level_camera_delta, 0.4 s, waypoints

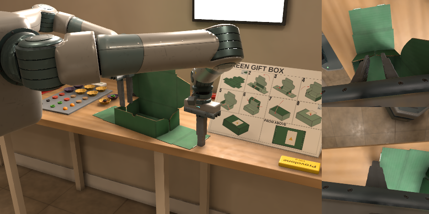R 134 621 1187, -1 100 -1, -77 0 64, 0. L -167 553 1456, 0 100 1, 63 -1 77, 36. Base. Camera 633, -1 37 93, 100 3 0

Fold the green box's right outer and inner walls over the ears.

R493489507501500499501 L499514497499500500503 B500500500
